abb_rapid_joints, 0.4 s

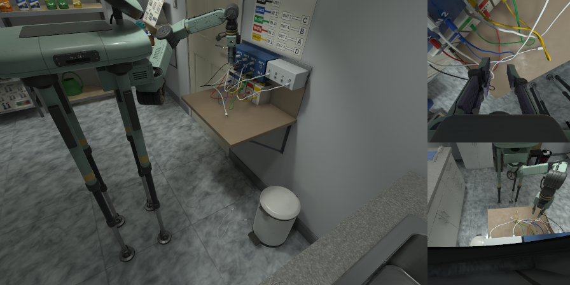R joints -58 116 70 88 -111 -105 0, 730 73 1072, 11 4 -99, -61 -79 -10, 30. Torso joints 599. Base. Camera -9 -960 1495, 41 66 -63, 86 -51 2
MoveAbsJ [-57.7,115.9,70.1,88.0,-110.7,-105.3,0.1], vmax, fine, tool0;
g_MoveTo 29.7;
Set_torso [598.7];
Set_base [0.0,0.0,0.0];

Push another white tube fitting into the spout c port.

MoveAbsJ [-65.0,109.3,62.7,108.4,-110.5,-102.5,15.1], vmax, fine, tool0;
Set_torso [599.8];
Set_base [0.1,0.0,0.0];
